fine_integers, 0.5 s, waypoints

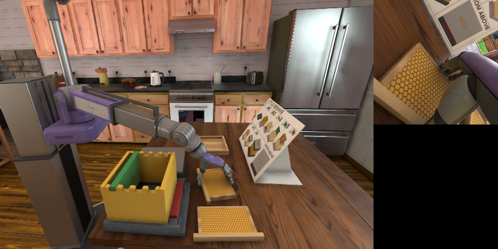R 705 -449 15, 2 -26 -97, 100 6 0, 93, tips 16 -13 121, 21 108 117, 4 106 122, -13 105 119, -28 98 100. Base. Camera 549 -1034 494, 8 93 -37, 99 -10 -3
70548,-44860,1480,20186,21355,-2625,9310,1569,-1308,12069,2129,10808,11721,412,10612,12221,-1276,10535,11919,-2826,9765,10045,0,0,0

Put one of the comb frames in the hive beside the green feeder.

69138,-44995,8783,22060,20357,-3115,9006,1330,166,12175,2132,9276,12163,415,9935,12350,-1259,10077,12004,-2828,9768,10043,-1,2,0
